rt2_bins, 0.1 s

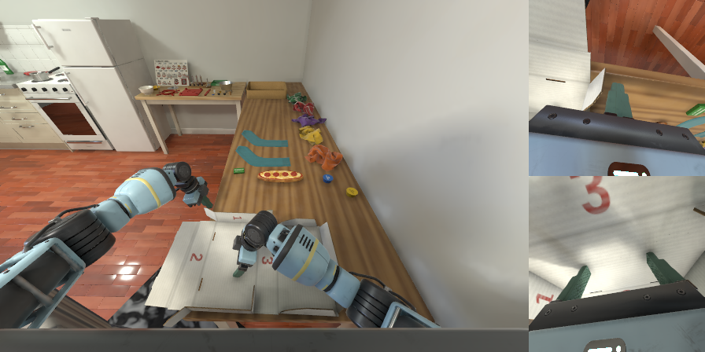R 391 87 18, 2 38 -92, -100 4 0, 100. L 600 234 46, 7 -33 -94, 100 -3 8, 0. Base. Head 0 41. Camera 114 0 638, 75 0 -66, 0 -100 0

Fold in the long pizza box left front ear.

0 129 128 126 128 128 128 23 122 130 122 128 139 126 227 128 128 128 128 128
